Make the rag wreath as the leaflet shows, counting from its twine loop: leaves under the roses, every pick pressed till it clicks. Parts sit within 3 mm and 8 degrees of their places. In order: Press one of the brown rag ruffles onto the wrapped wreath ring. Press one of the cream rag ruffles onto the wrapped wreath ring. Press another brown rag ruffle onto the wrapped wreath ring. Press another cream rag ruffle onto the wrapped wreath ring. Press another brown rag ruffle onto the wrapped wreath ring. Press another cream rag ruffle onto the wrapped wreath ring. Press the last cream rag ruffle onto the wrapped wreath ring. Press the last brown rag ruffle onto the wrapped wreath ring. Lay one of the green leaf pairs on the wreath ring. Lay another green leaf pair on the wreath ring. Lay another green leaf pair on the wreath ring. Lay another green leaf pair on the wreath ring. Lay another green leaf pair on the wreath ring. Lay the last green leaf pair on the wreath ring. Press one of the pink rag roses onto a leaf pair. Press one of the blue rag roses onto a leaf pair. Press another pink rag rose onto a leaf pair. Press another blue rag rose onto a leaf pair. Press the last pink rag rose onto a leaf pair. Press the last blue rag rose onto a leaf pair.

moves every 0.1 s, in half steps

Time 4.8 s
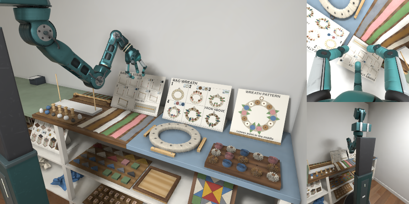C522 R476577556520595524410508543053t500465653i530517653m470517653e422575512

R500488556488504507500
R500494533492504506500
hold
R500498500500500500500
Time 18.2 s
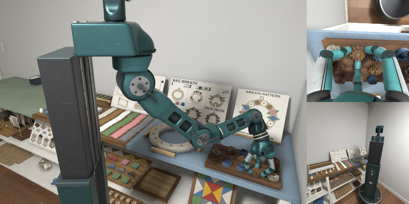C522 R614656436500600500443500582039t500472652i524514652m475514652e543606428

R500464500t500533482i462478473m538478473
R500444500499494498500t500532482
R497432502499486498500
R480442513500476500500
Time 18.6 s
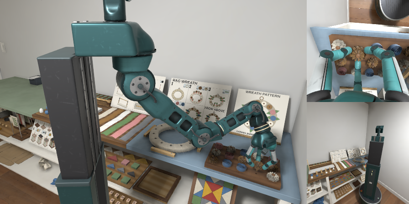C522 R614645436501600500439501579038t500473652i523514652m476514652e543605428

R458460527501468502500t500531483
R433478544501468502500
R418490558500472500500
R408498564498472501500
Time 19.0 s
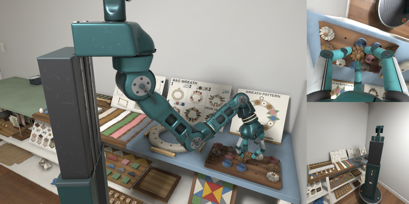C522 R601639445501600500423501564038t500473652i523514652m476514652e534612431

R403502565498470501500
R403506565501468502500
R406506565501468502500
R406504565500468503500
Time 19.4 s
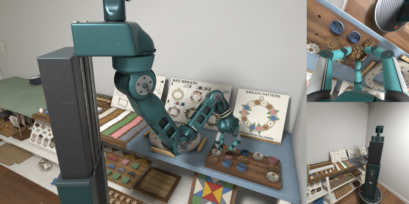C522 R583639457501600500412501547038t500473652i523514652m476514652e520619434

R405504566500468503500
R405504566501466502500
R406504565501466502500
R405506563501468502500
